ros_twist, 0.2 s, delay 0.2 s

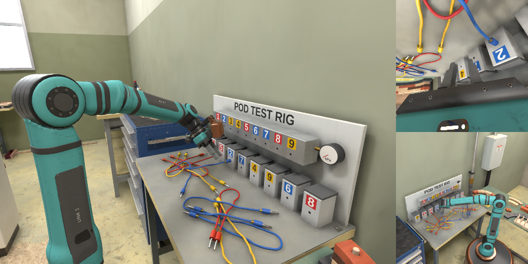R 644 -22 104, 26 -57 -78, 91 41 1, 27. Camera -59 -607 479, 68 68 -28, 70 -71 -2

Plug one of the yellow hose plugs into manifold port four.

twist: {linear: {x: -0.063, y: -0.018, z: -0.013}, angular: {x: 0.00, y: 0.00, z: -0.69}}
gripper: {position: 0.027}
